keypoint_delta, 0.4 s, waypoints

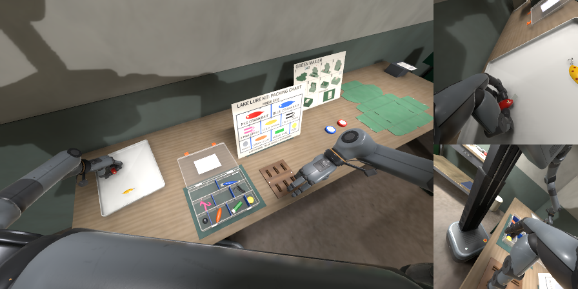R 332 574 221, -5 100 -5, -91 -7 -41, 96, tips 17 -13 122, 29 105 124, 6 107 125, -13 40 66. L -519 727 353, 1 100 0, -53 1 -85, 6, tips 18 -29 107, 25 -60 109, 6 -44 65, -13 -42 58. Base. Head 6 54. Camera 729, 0 81 59, 100 0 0

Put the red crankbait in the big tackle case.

R500500500498500502499499499t500500500i501502499m500500500r500500500 L500486500503500505497500495t501498499i500504499m500500500r500500500 B500500500
